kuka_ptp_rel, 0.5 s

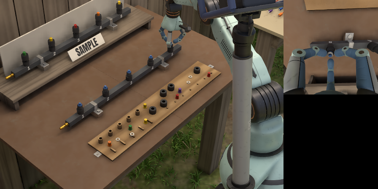R joints 26 48 58 5 65 -86, 568 -279 888, 0 1 -100, 53 85 1, 22, tips 0 -20 132, 17 9 132, -16 9 132. Torso joints 236. Base. Camera -495 1148 2109, 49 -57 -65, -75 -66 2

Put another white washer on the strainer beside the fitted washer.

PTP_REL {A1 0.16, A2 -2.83, A3 2.79, A4 0.04, A5 0.00, A6 4.31}
GRIP(24.0)
SET_thumb({thumb_x 0.0, thumb_y -1.1, thumb_z 1.1})
